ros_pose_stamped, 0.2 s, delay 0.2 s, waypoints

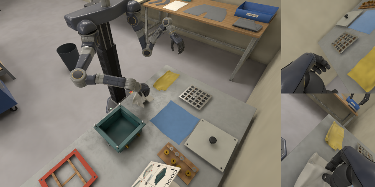R 466 -134 72, 0 0 -100, -1 100 0, 0, tips 13 36 124, 18 51 125, 4 51 125, -12 47 122, -27 49 109. L 440 315 201, 14 -3 -99, -98 17 -14, 55, tips 15 -12 124, 21 -82 126, 4 -82 126, -13 -83 122, -27 -84 109. Base. Camera 976 -631 916, -47 44 -76, 73 68 -5
right_pose: {position: {x: 0.4663, y: -0.1345, z: 0.0715}, orientation: {x: 0.003, y: -1.000, z: 0.000, w: 0.000}}
right_gripper: {position: 0.0000}
right_thumb: {thumb_x: 0.0132, thumb_y: 0.0361, thumb_z: 0.1245}
right_index: {index_x: 0.0176, index_y: 0.0506, index_z: 0.1254}
right_middle: {middle_x: 0.0045, middle_y: 0.0509, middle_z: 0.1252}
right_ring: {ring_x: -0.0124, ring_y: 0.0470, ring_z: 0.1220}
right_little: {little_x: -0.0271, little_y: 0.0485, little_z: 0.1091}
left_pose: {position: {x: 0.4402, y: 0.3154, z: 0.2008}, orientation: {x: -0.642, y: 0.763, z: -0.055, w: 0.046}}
left_gripper: {position: 0.0553}
left_thumb: {thumb_x: 0.0151, thumb_y: -0.0116, thumb_z: 0.1244}
left_index: {index_x: 0.0207, index_y: -0.0818, index_z: 0.1257}
left_middle: {middle_x: 0.0039, middle_y: -0.0820, middle_z: 0.1255}
left_ring: {ring_x: -0.0126, ring_y: -0.0825, ring_z: 0.1218}
left_little: {little_x: -0.0272, little_y: -0.0840, little_z: 0.1091}
base: {forward: 0.0000, left: 0.0000, turn_left: 0.000}

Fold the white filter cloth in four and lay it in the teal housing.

right_pose: {position: {x: 0.4664, y: -0.1337, z: 0.1121}, orientation: {x: 0.003, y: -1.000, z: 0.000, w: 0.000}}
right_thumb: {thumb_x: 0.0177, thumb_y: 0.0597, thumb_z: 0.1150}
right_index: {index_x: 0.0194, index_y: 0.0362, index_z: 0.1193}
right_middle: {middle_x: 0.0048, middle_y: 0.0458, middle_z: 0.1224}
right_ring: {ring_x: -0.0124, ring_y: 0.0473, ring_z: 0.1220}
right_little: {little_x: -0.0275, little_y: 0.0493, little_z: 0.1091}
left_pose: {position: {x: 0.4399, y: 0.3152, z: 0.2009}, orientation: {x: -0.642, y: 0.763, z: -0.055, w: 0.046}}
left_gripper: {position: 0.0555}
left_thumb: {thumb_x: 0.0152, thumb_y: -0.0115, thumb_z: 0.1244}
left_index: {index_x: 0.0206, index_y: -0.0820, index_z: 0.1257}
left_middle: {middle_x: 0.0039, middle_y: -0.0821, middle_z: 0.1255}
left_ring: {ring_x: -0.0126, ring_y: -0.0829, ring_z: 0.1218}
left_little: {little_x: -0.0272, little_y: -0.0842, little_z: 0.1091}
base: {forward: 0.0003, left: -0.0001, turn_left: 0.000}
